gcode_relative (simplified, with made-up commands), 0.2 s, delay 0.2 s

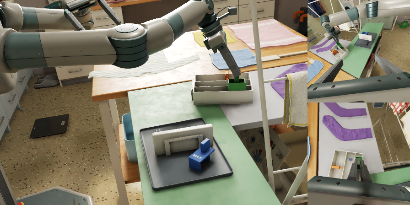R 864 -293 119, 39 -21 -90, -48 -88 -1, 11. L 473 -21 289, 35 -70 -62, -92 -37 -10, 128. Camera 281 -1240 627, 24 84 -48, 94 -33 -11

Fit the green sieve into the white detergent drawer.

T1 G91 G1 X-0.2 Y0.6 Z-5.0 A0.0 B0.0 C0.0 S0.0
